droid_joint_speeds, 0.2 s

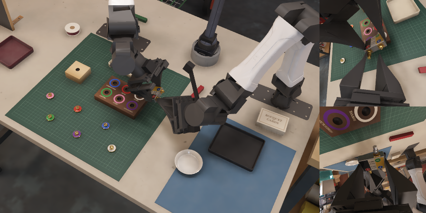R joints 32 4 112 43 51 -46, 303 -52 92, -9 68 -73, -99 2 14, 49. L joints 29 10 128 7 44 96, 314 -12 95, 1 -82 -57, -78 35 -52, 25. Camera 930 248 963, -55 -24 -80, -46 89 5

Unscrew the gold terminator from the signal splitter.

[0.00, 0.00, 0.00, 0.00, 0.00, 0.00, 0.41, 0.00, 0.00, 0.00, -0.48, 0.01, -1.53, 0.66]
